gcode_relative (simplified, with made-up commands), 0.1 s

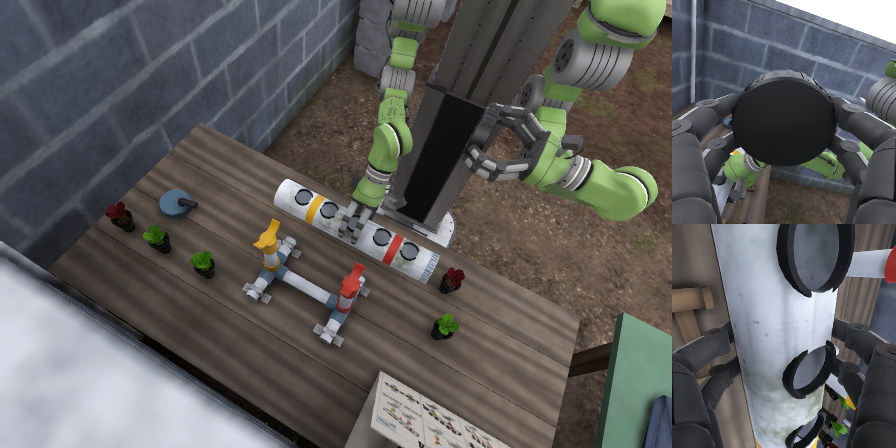R 501 -110 955, 53 -1 -85, 85 -2 53, 72, tips 19 -44 146, 18 44 146, -18 44 146, -18 -44 146. L 404 56 1315, 0 -100 0, -97 0 26, 75, tips 19 46 146, 18 -45 147, -18 -45 147, -18 45 146. Base. Camera 976 5 1825, -46 -16 -87, -46 88 8

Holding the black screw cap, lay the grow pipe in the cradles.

T1 G91 G1 X0.9 Y1.6 Z-0.3 A0.0 B0.0 C0.0 S56.9
T2 G91 G1 X1.3 Y2.2 Z-0.5 A-0.2 B0.2 C0.0 S60.2
M100 (base) 14.9 15.7 0.1
